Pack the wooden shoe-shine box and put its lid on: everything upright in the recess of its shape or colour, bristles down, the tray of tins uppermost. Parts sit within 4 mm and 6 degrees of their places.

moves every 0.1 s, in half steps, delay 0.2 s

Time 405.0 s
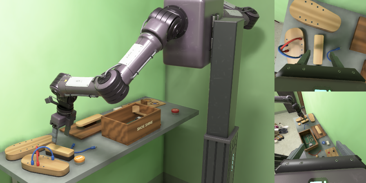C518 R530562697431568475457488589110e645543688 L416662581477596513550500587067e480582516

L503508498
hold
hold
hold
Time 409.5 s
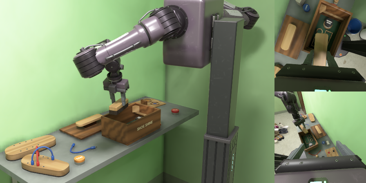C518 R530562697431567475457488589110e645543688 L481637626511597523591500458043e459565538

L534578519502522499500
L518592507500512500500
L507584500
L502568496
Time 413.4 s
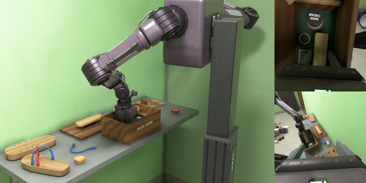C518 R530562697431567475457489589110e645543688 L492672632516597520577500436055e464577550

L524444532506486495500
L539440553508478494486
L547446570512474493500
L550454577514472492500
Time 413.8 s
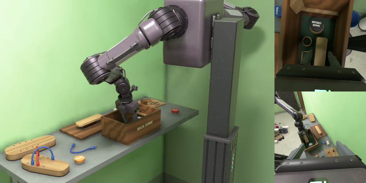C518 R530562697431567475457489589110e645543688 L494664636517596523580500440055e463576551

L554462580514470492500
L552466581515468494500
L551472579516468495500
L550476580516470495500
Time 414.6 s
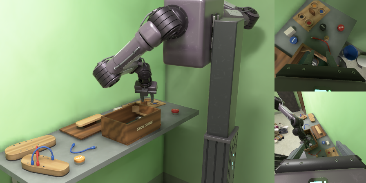C518 R530562697431568475457489589110e645543688 L516649672509586549598500482041e473585570

L539544563516474501500
L530562547511480502500
L517566527508488501500
L507556510
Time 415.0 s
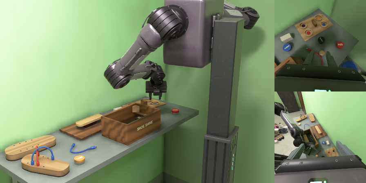C518 R530562697431568475457489589110e645543688 L527653689498580560600500504041e482589581

L500540497
L499522496
L500510497
hold
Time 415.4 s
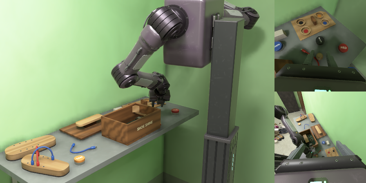C518 R530562697431568475457489589110e645543688 L529665693494578563600500510041e488591586

hold
hold
L502514496
L502532496500500500467
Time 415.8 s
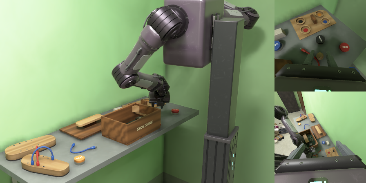C518 R530562697431567475457488589110e645543688 L529667693494578563600500509041e489591587

L500532497
L499522498
L500512497
hold
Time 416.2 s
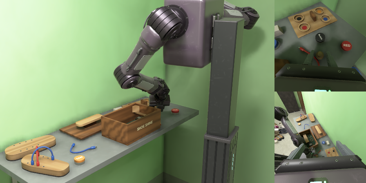C518 R530562697431567475457489589110e645543688 L529672693494578563600500509041e491592587

hold
hold
L500498497
hold
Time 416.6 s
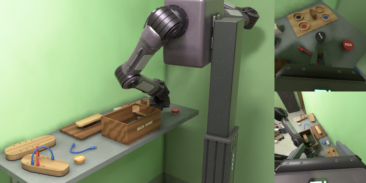C518 R530562697431567475457489589110e645543688 L529674693494578563600500509016e491592588

hold
hold
hold
L500494497
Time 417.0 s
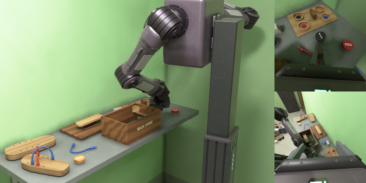C518 R530562697431567475457489589110e645543688 L529674693494578563600500509016e491592588

L500478497
L499458496
L494432492500498500500e477496482
L486412485e471496474
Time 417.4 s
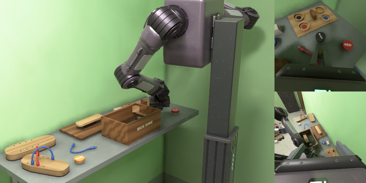C518 R530562697431567475457489589110e645543688 L529672693494578563600500509016e490592587

L475408473500496500500
L463414463500492500500
L449432451500490500500
L438450439501490502500
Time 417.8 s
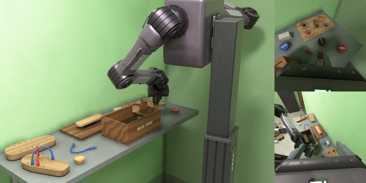C518 R530562697430567475457489589110e645543688 L526655690493578563599500511016e483590581

L432470431501488502500
L428488429500486500500e471492424
L426500428500486500500
L428512426500486500500
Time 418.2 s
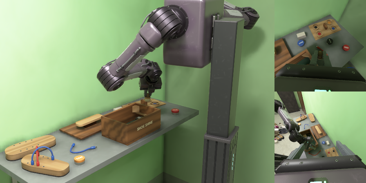C518 R530562697430567475457489589110e645543688 L513643677488577562598500519016e474588567

L430526430500488500500
L435540436500488500500
L446558448500490500500
L459570458498492501500
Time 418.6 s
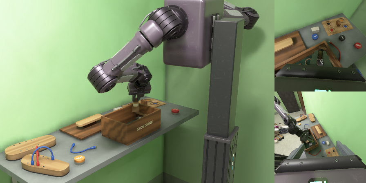C518 R530562697430567475457488589110e645543688 L497646662482578560596500529016e468583550

L475568473
L490556487
L498538494
L500520497
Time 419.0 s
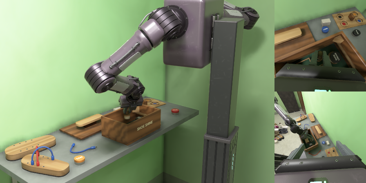C518 R530562697431567475457488589110e645543688 L487660653478578559594501535016e468582544

L500508497
hold
hold
hold
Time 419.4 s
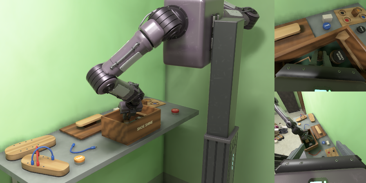C518 R530562697431567475457489589110e645543688 L487666653478578559594501535016e469583545

L500502497
L502506499502498499500
L502510499
L500510497
L500508497
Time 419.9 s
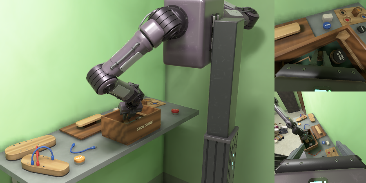C518 R530562697431567475457489589110e645543688 L487666652478578559594500535016e469583545

L503508498
L503508498
L500508497
L500508497
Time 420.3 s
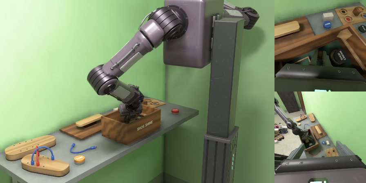C518 R530562697431567475457489589110e645543688 L487669653478578559593500536016e470584545

L500508497
L500504497
hold
hold
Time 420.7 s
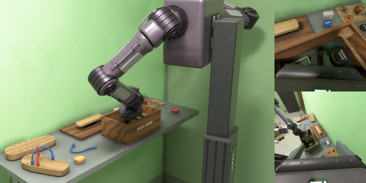C518 R530562697431567475457489589110e645543688 L487671653478578559593500535016e470585546

L500500497500500500513
hold
hold
hold
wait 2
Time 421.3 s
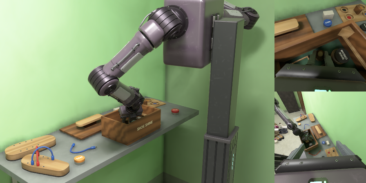C518 R530562697431567475457489589110e645543688 L487671652478578559593500535029e470585546

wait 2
R489518498500500497482 L500478497
R476542501502498493464 L497454492
R461564504504496489500 L485432479501494502500
R450582507505496486460 L473422463501486502500
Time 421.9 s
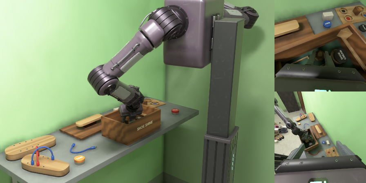C518 R528565697432569475456489589110e644542689 L487668652478578559593500536029e470584546

R445590506504496485463 L460428443502478499500
R446592508504496485500 L449442428502474499500
R448592506506496485500 L444460417501472502500
R448592506506496485500 L440472412501468502500
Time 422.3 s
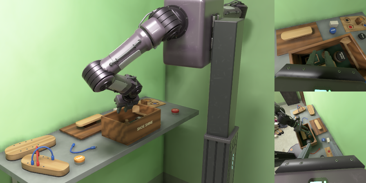C518 R517584700440576474452492587057e635536703 L479652643471577556588499547029e467578535

R446590508506494485500 L441482410501466502500
R444590509506494485500 L439488411501468502500
R444592509506496485500 L438494409501468502500
R447592509508496487500e396516537 L438496409501468502500
